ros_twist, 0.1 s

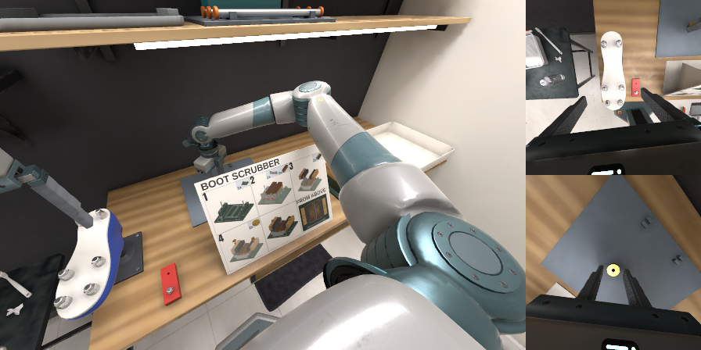R 649 -178 44, 0 0 -100, 50 -87 0, 47. L 469 202 290, 0 0 -100, 0 -100 0, 128. Base. Camera 124 -46 589, 59 -41 -69, -57 -83 0

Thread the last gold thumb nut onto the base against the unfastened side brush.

right_twist: {linear: {x: 0.005, y: 0.000, z: -0.032}, angular: {x: 0.00, y: 0.00, z: 0.00}}
right_gripper: {position: 0.047}
left_twist: {linear: {x: 0.000, y: 0.000, z: 0.000}, angular: {x: 0.00, y: 0.00, z: 0.00}}
left_gripper: {position: 0.128}
cmd_vel: {linear: {x: 0.000, y: 0.000}, angular: {z: 0.00}}
